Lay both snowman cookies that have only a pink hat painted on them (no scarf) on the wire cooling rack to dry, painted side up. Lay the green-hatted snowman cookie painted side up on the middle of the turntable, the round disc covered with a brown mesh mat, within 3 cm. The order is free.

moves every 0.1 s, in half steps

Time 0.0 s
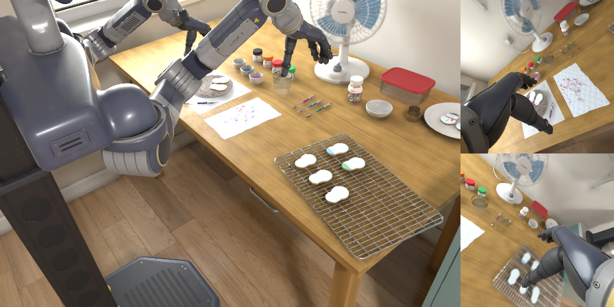C540 R538620477500600500581500559096t515488623i521606624m504606625r487607622l472604602e460617460 L468637537500600500420500441096t515512623i521394624m504394625r487393622l472396602e384627544

R499498497 L499498497
R499504497 L499504497
R499516497e502518501 L499516497e502518501
R499534497e503536499 L499532497e502536501
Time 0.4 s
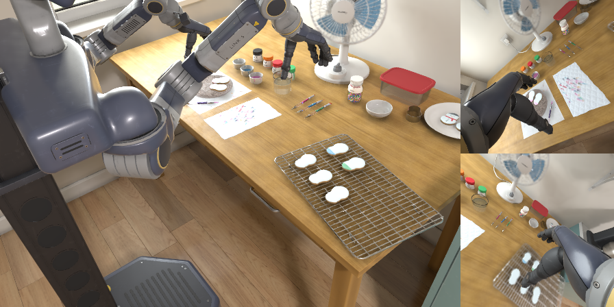C540 R537623477500600500581500559096t515488623i521606624m504606625r487607622l472604602e460619460 L468640537500600500420500441096t515512623i521394624m504394625r487393622l472396602e384629544

R499546497e503546499 L501544498e501546498
R502546496e498544499 L501546498e499546497
R500544496e498542499 L499542497e498542499
R497538496e500540500 L497538496e500540500
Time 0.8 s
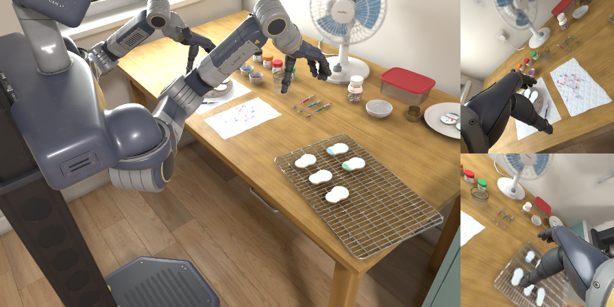C540 R538633477500600500581500559096t515488623i521606624m504606625r487607622l472604602e459629460 L468650537500600500420500441096t515512623i521394624m504394625r487393622l472396602e383638543

R499538497e503540499 L500538496e502540501
R501536498e503538499 L499536497e502538501
R499526497e504530500 L499524497e505530503
R499510497 L499508497
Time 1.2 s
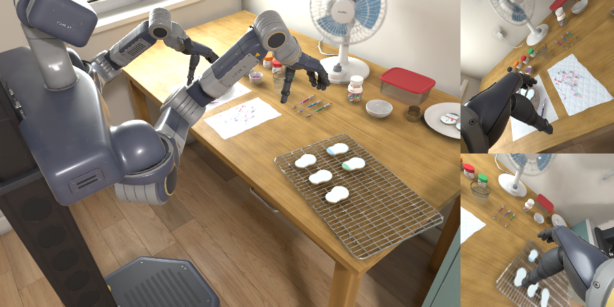C540 R538640478500600500581500559096t515488623i521606624m504606625r487607622l472604602e460637460 L468657537500600500420500441096t515512623i521394624m504394625r487393622l472396602e384646544

hold
hold
hold
hold
hold
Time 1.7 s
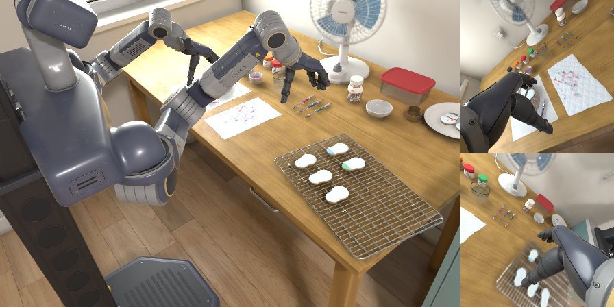C540 R538640478500600500581500559096t515488623i521606624m504606625r487607622l472604602e460637460 L468656537500600500420500441096t515512623i521394624m504394625r487393622l472396602e384647544

Ri499500500m500491500r500498500
Ri497500500m500470494r500475500l501490505
Ri495500500m501447474r501445484l504460505
Ri495500500m502449453r502441459l507438483
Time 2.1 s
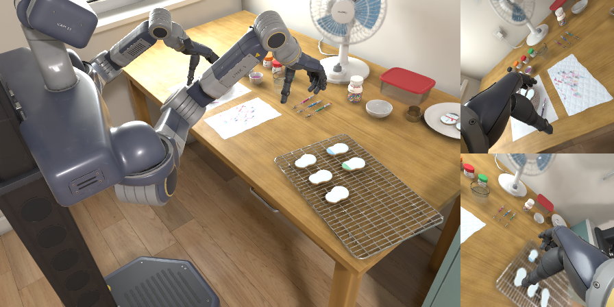C540 R538640477500600500581500559080t515488623i517605624m505562610r488564615l474577610e460637460 L468656537500600500420500441096t515512623i521394624m504394625r487393622l472396602e384647544

Rm502470457r502462446l506448457
Rr501487462l503476456
Rl500497473
Rr501500496l500500493
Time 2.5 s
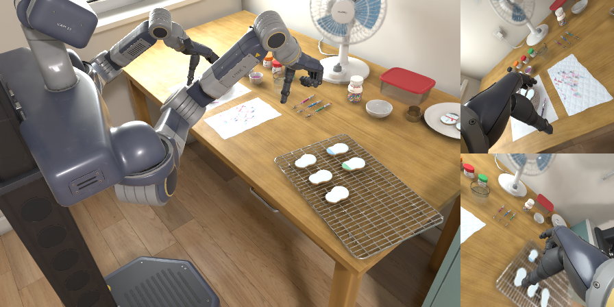C540 R538640477500600500581500559072t515488623i515605624m506544575r489540567l478539562e460637460 L468656537500600500420500441096t515512623i521394624m504394625r487393622l472396602e384647544

Rm500500499l501500498
Rl501500498 Li499500500m500508500r500502501
Rl501500498 Li497500500m500530494r500525500l501510505
Rl500500499 Li495500500m501553474r501555484l504540505
Rl500501499 Li495500500m502551453r502559458l507562483
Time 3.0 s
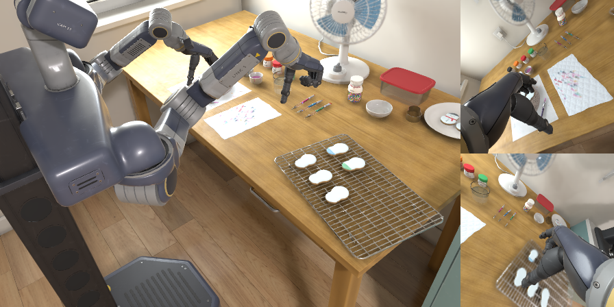C540 R538640477500600500581500559072t515488623i515605624m506544574r491540566l479538560e460637460 L468656537500600500420500441086t515512623i518395624m504426618r488422621l473410608e384647544

Lm502530457r502538446l506552457
Lr501513462l503524456
Lr501502484l500502475
Lr501500496l500499491
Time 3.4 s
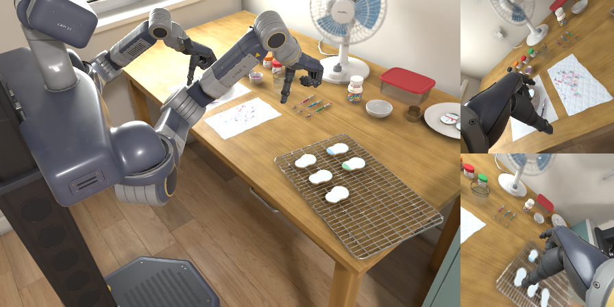C540 R538640477500600500581500559072t515488623i515605624m506544574r490540566l479539559e460637460 L468656537500600500420500441072t515512623i515395624m506456575r490460568l478461564e384647544

R500500496t500503501i500492502 L500500500t500497501i500508502m500500499l501500496
R511510488500490500500t500511502i500483500 L502512514t500489502i500517500r500500499
R524524479500478500500t500511501i500484497 L503524533500498500500t500489501i500516497l500500499
R533536474502470501500t500512500i500488491 L508536551500496500500t500488500i500512491
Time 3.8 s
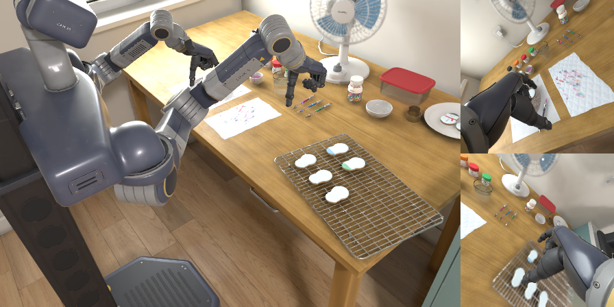C540 R540642476500600500576500565054t515497625i515589624m506544574r490540566l479539559e463637460 L468659541500600500420500440054t515503625i515411624m506456574r490460566l479461560e382649543

R538542470502466501500t500509497i501489484 L508546563500494500500t500491496
R539542468500464500500t500510491i500496492 L506550571501494498500t500490491i500504492
R539540468500464500500t500512483i500497492 L507552573503494499500t500490486i500504494e487522491
R539540468501464498500t501511491i500499500 L507548569t501488496i501507499m500500499r500500499l500500499e492516494
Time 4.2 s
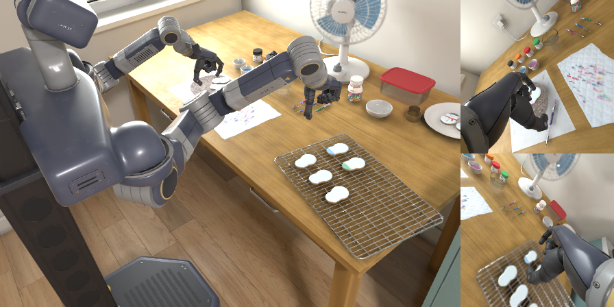C540 R548650470500600500559500581038t516509619i516580612m506544574r490540566l479539559e473639457 L470669554500600499422500437039t516491619i515417615m506456574r490460566l478461560e379654541

R539542468501464498500t500511501i502487494m500500498r500500498l500500498 L506542559500496500500t499502501i500502497m500501500r500499500e498514495
R541542469502464501500t500499501i501499498m500499500r499500500l500500501 L506536550501496498500t500500496m500500501
R539542468502464501500t499499498i499500500m500500501l500500501 L505530543501496498500t500494495i501505499m500500499r500500499
R539542468500464500500t500497493i499506500m500500501r500500501 L504524531t500500496i500499499m500499500r500501500l501500500
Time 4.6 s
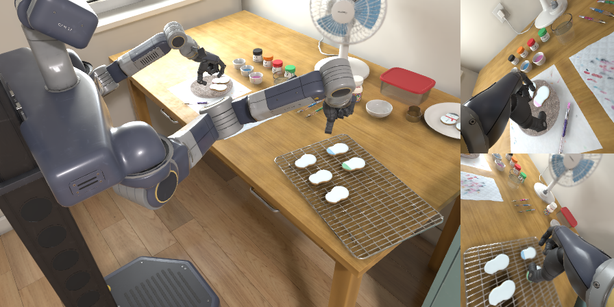C540 R558661463500600500531500595028t516516613i516576608m506543574r490540566l479539560e486640451 L471679569500600499424500435031t516485612i516422611m506456574r490459566l478461559e379657540

R539540468500464500500e558500462 L502516521t499501497
R539540468500464500500t500500496e559494459 L501508512502498501500m500500501r500500501
R539540468503464499500t500500498
R539540468501464498500 L498498499
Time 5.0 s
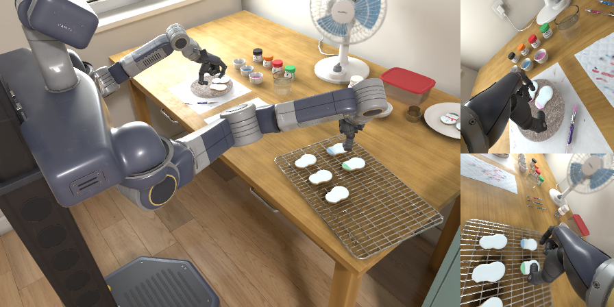C540 R567670457500600500504500600030t516516607i516578607m506543574r490540566l479539560e498640442 L472681572500600500425500434033t515486609i516420610m506456574r490460566l479461559e380658540

R538540470500466500500
R534536473500470500500
R530530477501474498500
R523524481501478498500
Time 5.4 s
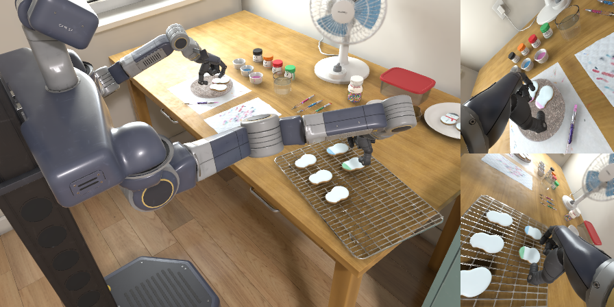C540 R575678452500600500480500598030t516516607i516578607m506543574r490540566l479539560e510640430 L471681572500600500425500434033t515486609i516420610m506456575r490460566l479461559e380658540

R517518484501482498500
R507510490
R502502496
R498498499500500500500
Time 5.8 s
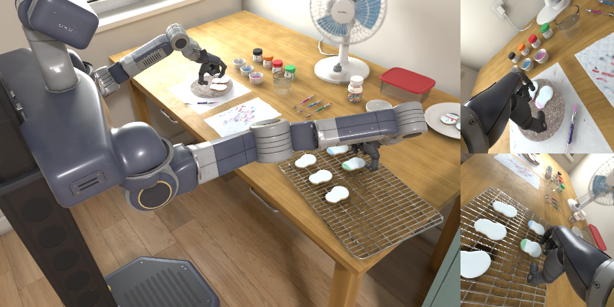C540 R577681450500600500472500596030t516516607i516578607m506543574r490540566l479539560e513639425 L471681572500600500425500434033t515486609i516420610m506456575r490460566l479461559e380658540

hold
hold
R499500497
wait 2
L499496497
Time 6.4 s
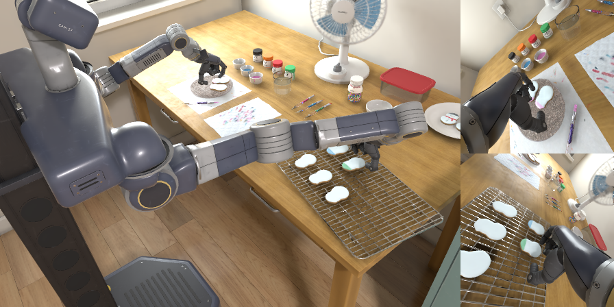C540 R577681450500600500472500596030t516516607i516578607m506543574r490540566l479539560e514639424 L471681572500600500425500434033t515486609i516420610m506456575r490460566l479461559e380658540

hold
hold
hold
R487508507500498500500 L511508501
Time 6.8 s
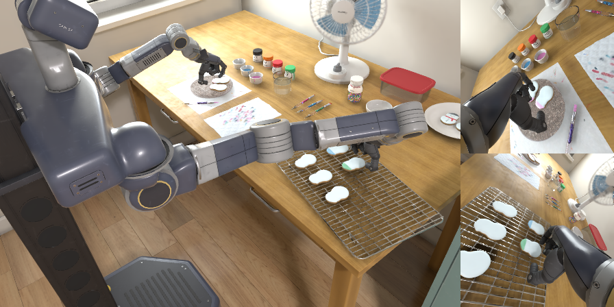C540 R577681450500600500472500596030t516516607i516578607m506543574r490540566l479539560e514639424 L472681572500600500425500434033t515486609i516420610m506456575r490460566l479461559e380658540

R478518516 L523518503501502498500
R474524520500496500500 L529524501
R476526521 L529524501500502500500
R483526511500498500500 L518524500
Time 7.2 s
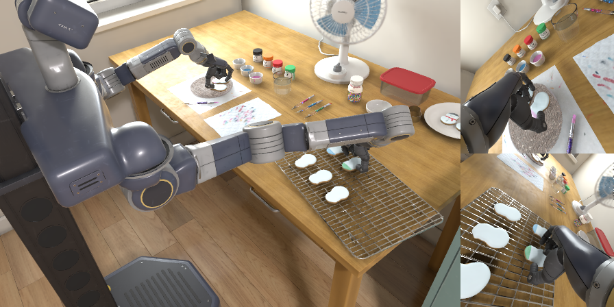C540 R572687455500600500470500595030t516516607i516578607m506543574r490540566l479539560e509643429 L478687573500600500424500435033t515486609i516420610m506456575r490460566l479461559e384659540

R493524501 L505524498
R498520499 L499520497
R498514499 L498512499e496502498
L498506499
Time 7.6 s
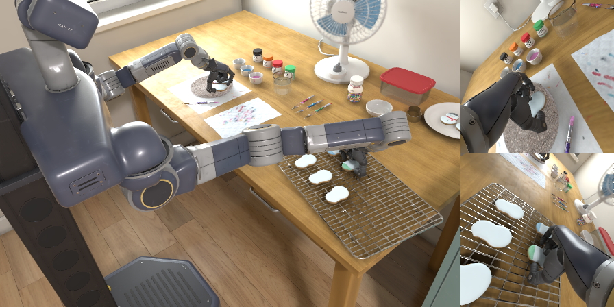C540 R572690455500600500470500595029t516516607i516578607m506543574r490540566l479539560e509645429 L478690573500600500424500435033t515486609i516420610m506456575r490460566l479461559e384661539

hold
hold
Rt501505500i501495501 L498504499t502495498i501505498
R499500497 L498506499
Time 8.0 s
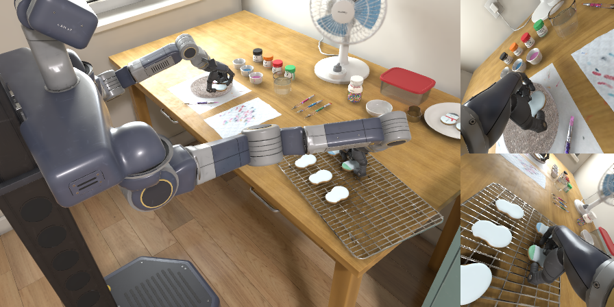C540 R572690455500600500470500595026t516518607i516576607m506543574r490540566l479539560e509645429 L478691573500600500424500435030t516484608i516423609m506456575r490460566l479461559e384661539

Lt501495498
Rt500503499i500495500 Lt500497499i500505499
Rt500502500i500495500 Lt500499499i500502499
R498500499i500495500 Lt500496499i500505499m500500497r500500498l500500498
